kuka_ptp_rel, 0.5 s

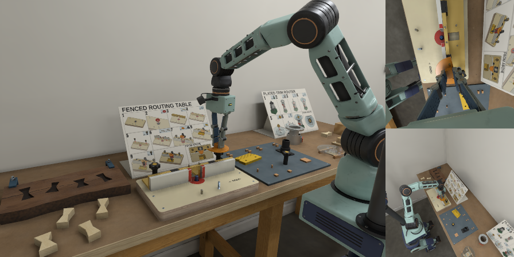R joints -69 32 -61 101 30 66 80, 463 188 151, 0 0 -100, 99 16 0, 19. Torso joints 285. Base. Camera -291 760 474, 82 -50 -28, -51 -86 2

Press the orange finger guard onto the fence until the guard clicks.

PTP_REL {A1 -4.69, A2 7.47, A3 1.19, A4 -8.38, A5 5.63, A6 3.80, A7 16.50}
GRIP(0.0)
